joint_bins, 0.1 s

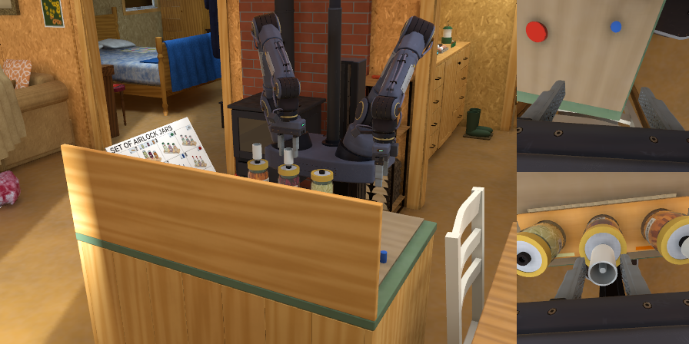R joints -47 34 -11 103 -12 57 45, 375 16 197, 0 0 -100, 0 -100 0, 42. L joints 36 12 21 115 -30 52 -78, 362 343 161, 0 0 -100, -99 -17 0, 92. Torso joints 590. Base. Camera 1903 857 783, -79 -50 -35, -52 85 -3

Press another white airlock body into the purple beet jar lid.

128 128 128 128 128 128 128 115 128 128 128 128 128 128 128 214 128 128 128 128
